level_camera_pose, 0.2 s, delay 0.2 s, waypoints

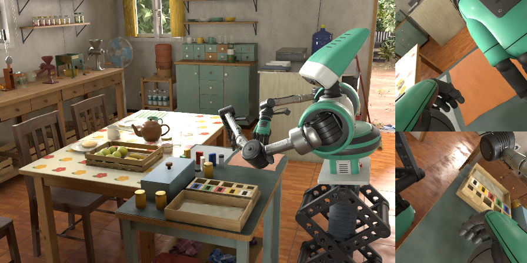R 310 671 1886, -1 100 0, -35 0 -94, 59, tips 15 10 125, 21 84 125, 4 84 125, -13 85 122, -27 87 109. L 175 670 1936, 0 100 0, -36 0 -93, 60, tips 15 -9 125, 21 -85 126, 4 -85 125, -13 -85 122, -28 -87 109. Base. Camera 1594, -1 29 96, 100 2 0
R577668722499600500465500406059t500500500i500500500m500500500r500500500l500500500 L544667734500600500464500407060t500500500i500500500m500500500r500500500l500500500 B500500500

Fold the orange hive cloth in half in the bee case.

R578668722500600501465501406059t500501499r500499500 L544667734500600500464500407061t500499500i500501500r500499500l500500501 B501485500
